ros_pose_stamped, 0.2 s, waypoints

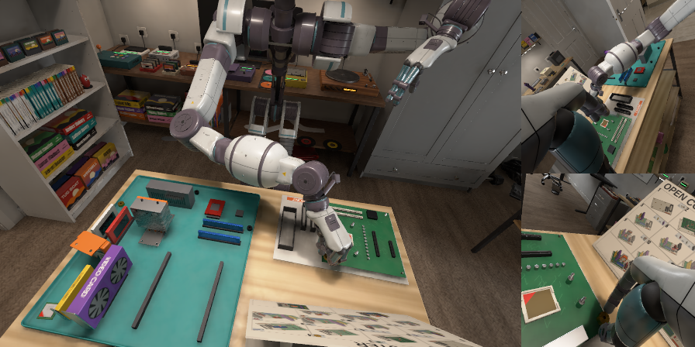R 753 247 43, 4 3 -100, 80 59 5, 7, tips 19 39 153, 24 76 154, 9 56 79. L 331 429 386, 0 0 -100, -77 64 0, 119, tips 21 12 152, 34 -127 155, 9 -129 155. Base. Camera 1156 66 694, -74 -7 -67, -15 99 7
right_pose: {position: {x: 0.7530, y: 0.2465, z: 0.0429}, orientation: {x: 0.450, y: 0.892, z: 0.023, w: 0.012}}
right_gripper: {position: 0.0071}
right_thumb: {thumb_x: 0.0186, thumb_y: 0.0387, thumb_z: 0.1526}
right_index: {index_x: 0.0240, index_y: 0.0764, index_z: 0.1542}
right_middle: {middle_x: 0.0091, middle_y: 0.0561, middle_z: 0.0789}
left_pose: {position: {x: 0.3307, y: 0.4288, z: 0.3859}, orientation: {x: -0.423, y: 0.906, z: -0.002, w: 0.000}}
left_gripper: {position: 0.1190}
left_thumb: {thumb_x: 0.0210, thumb_y: 0.0121, thumb_z: 0.1524}
left_index: {index_x: 0.0338, index_y: -0.1267, index_z: 0.1547}
left_middle: {middle_x: 0.0086, middle_y: -0.1285, middle_z: 0.1546}
base: {forward: 0.0000, left: 0.0000, turn_left: 0.000}

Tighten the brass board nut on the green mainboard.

right_pose: {position: {x: 0.7530, y: 0.2466, z: 0.0426}, orientation: {x: 0.447, y: 0.894, z: 0.025, w: 0.013}}
right_gripper: {position: 0.0147}
right_thumb: {thumb_x: 0.0210, thumb_y: 0.0332, thumb_z: 0.1525}
right_index: {index_x: 0.0229, index_y: 0.0811, index_z: 0.1542}
right_middle: {middle_x: 0.0091, middle_y: 0.0546, middle_z: 0.0855}
left_pose: {position: {x: 0.3307, y: 0.4290, z: 0.3858}, orientation: {x: -0.417, y: 0.909, z: -0.003, w: 0.000}}
left_thumb: {thumb_x: 0.0220, thumb_y: 0.0125, thumb_z: 0.1528}
left_index: {index_x: 0.0339, index_y: -0.1283, index_z: 0.1548}
left_middle: {middle_x: 0.0086, middle_y: -0.1291, middle_z: 0.1546}
base: {forward: -0.0002, left: 0.0000, turn_left: 0.000}
